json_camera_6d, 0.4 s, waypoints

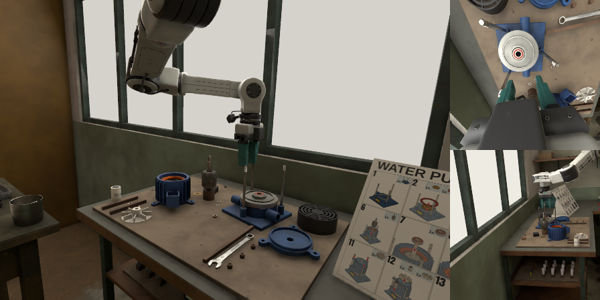R 74 36 821, -3 98 20, -62 14 -77, 45. Base. Camera 378, 4 -98 -20
{"arm": {"position": [0.074, 0.036, 0.821], "rotation": [0.785, 0.150, -0.602, -0.619, 0.135, -0.774], "gripper": 0.045}, "base": [0.000, 0.000, 0.000]}

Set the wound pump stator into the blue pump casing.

{"arm": {"position": [-0.029, -0.010, 0.858], "rotation": [0.767, 0.151, -0.624, -0.641, 0.127, -0.757], "gripper": 0.052}, "base": [0.000, 0.000, 0.000]}
